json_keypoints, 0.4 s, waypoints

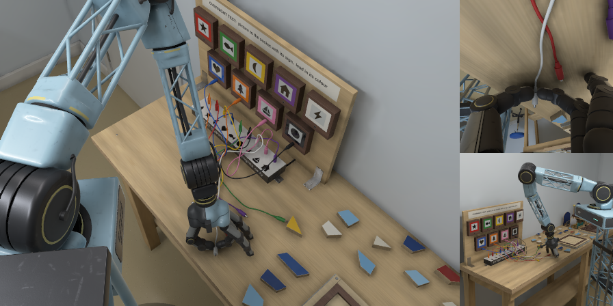R 221 -299 13, -33 -10 -94, -1 -99 11, 4, tips 0 -16 158, 30 99 174, 0 11 161, -30 94 177. Base. Camera -302 -284 1156, 60 -6 -80, -10 -99 0
{"arm": {"points": [260.9, -286.8, 126.0, 221.4, -287.1, 12.1, 221.1, -310.6, 14.8], "thumb": [0.0, -15.8, 158.4], "index": [30.3, 98.7, 174.1], "middle": [0.0, 11.2, 161.0], "ring": [-30.3, 93.8, 176.6]}, "base": [0.0, 0.0, 0.000]}

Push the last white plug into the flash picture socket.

{"arm": {"points": [261.9, -291.2, 119.9, 220.9, -287.9, 6.7, 220.8, -307.9, 7.9], "thumb": [0.0, -1.3, 148.9], "index": [30.3, 93.8, 176.9], "middle": [0.0, -12.8, 144.1], "ring": [-30.3, 93.7, 176.7]}, "base": [0.4, 0.0, -0.001]}
